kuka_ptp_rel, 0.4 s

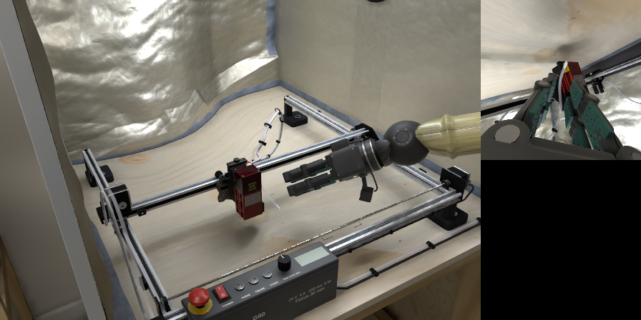R joints 114 43 56 93 -28 -13 -12, 938 -108 114, 55 71 -44, -47 70 54, 24. Torso joints 514. Camera 267 352 649, 77 -38 -51, -47 -88 -5

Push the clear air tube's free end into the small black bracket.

PTP_REL {A1 -2.56, A2 -3.06, A3 1.26, A4 -3.29, A5 0.47, A6 0.65, A7 -0.39}
GRIP(23.8)
